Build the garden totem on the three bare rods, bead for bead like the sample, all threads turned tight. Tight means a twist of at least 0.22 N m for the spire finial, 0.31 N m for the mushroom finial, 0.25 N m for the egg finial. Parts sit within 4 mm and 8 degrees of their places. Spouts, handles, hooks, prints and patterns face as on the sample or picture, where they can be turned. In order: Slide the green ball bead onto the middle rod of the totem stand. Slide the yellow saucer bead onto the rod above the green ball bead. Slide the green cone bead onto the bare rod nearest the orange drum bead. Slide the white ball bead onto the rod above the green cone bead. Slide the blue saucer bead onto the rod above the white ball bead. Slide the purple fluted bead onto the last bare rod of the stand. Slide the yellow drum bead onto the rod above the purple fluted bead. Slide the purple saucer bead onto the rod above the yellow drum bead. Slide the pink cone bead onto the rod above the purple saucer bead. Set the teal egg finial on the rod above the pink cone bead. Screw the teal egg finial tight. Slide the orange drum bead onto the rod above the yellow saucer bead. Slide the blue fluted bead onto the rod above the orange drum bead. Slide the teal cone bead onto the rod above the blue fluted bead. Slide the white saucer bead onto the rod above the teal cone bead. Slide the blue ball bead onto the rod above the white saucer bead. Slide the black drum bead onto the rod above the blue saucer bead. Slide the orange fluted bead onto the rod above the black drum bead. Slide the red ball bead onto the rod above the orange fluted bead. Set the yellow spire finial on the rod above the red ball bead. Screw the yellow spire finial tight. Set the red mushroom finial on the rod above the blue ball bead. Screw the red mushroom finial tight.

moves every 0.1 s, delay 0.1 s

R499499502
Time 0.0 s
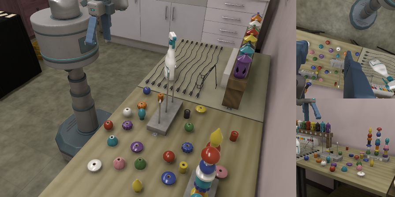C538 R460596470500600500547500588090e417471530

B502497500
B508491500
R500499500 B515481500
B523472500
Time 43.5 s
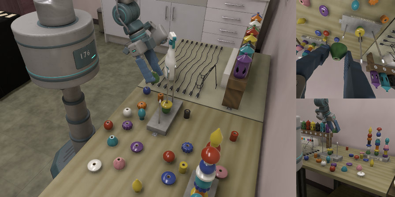C538 R515617438546584473550500586044e466471463

R523480544500496498500
R529485543500496497500
R534492540500496496500
R535502534501496497500
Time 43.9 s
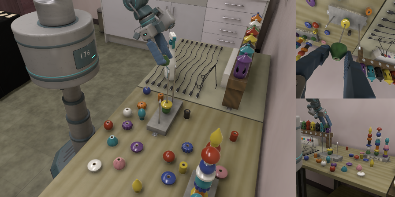C538 R526610457551583475546498589044e467466479

R532510527501497498500
R521514516
R509514508
R501508502501500500500
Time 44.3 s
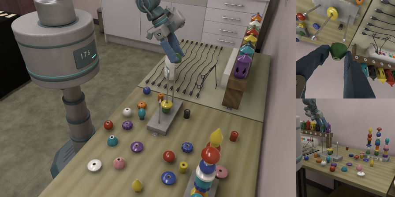C538 R538615467553582477543497590044e474471486

hold
hold
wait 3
R499499499
hold
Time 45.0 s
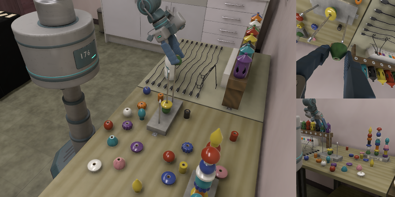C538 R539617468553582478543496590044e476473486

R499499499
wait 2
R497502502
R497506504
R498510504
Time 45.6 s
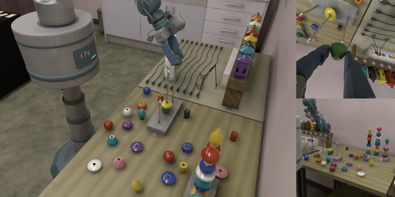C538 R538618468553582478543496590044e477474486

R499513501
R498520500
R498527500
R498536500
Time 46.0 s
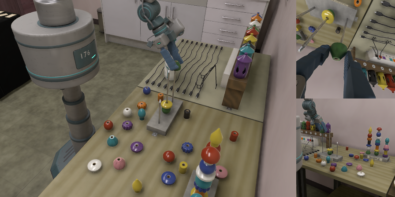C538 R538626469553582478543496590044e482479486

R499543500
R498546500
R498547500
R498547500
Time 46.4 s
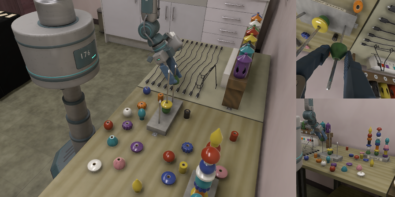C538 R538645469553582478543497590044e492496484

R498546500
R498542500
R498537500
R498527499
